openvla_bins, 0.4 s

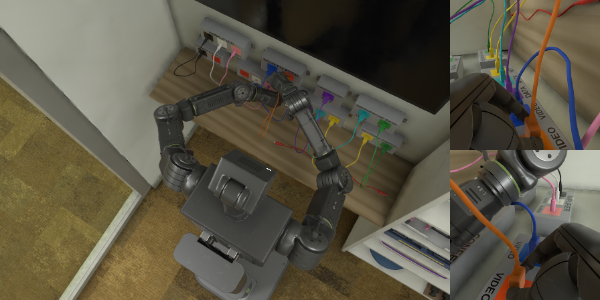R 221 -257 1520, 42 -38 82, -87 -44 24, 8, tips 13 25 105, 13 53 106, 6 38 52, -9 36 47, -18 35 42. L 216 -213 1666, 55 -31 78, -74 -62 27, 8, tips 13 -25 105, 13 -54 106, 6 -38 53, -8 -36 47, -18 -35 42. Base. Camera 2504, -7 -34 -94

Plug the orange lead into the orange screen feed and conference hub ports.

130 126 128 128 128 128 0 128 132 126 128 125 126 128 128 128 128 128 128 128 128 128 129 126 129 128 128 128 0 129 121 125 129 134 125 128 128 128 128 128 128 128 128 128 128 128 128
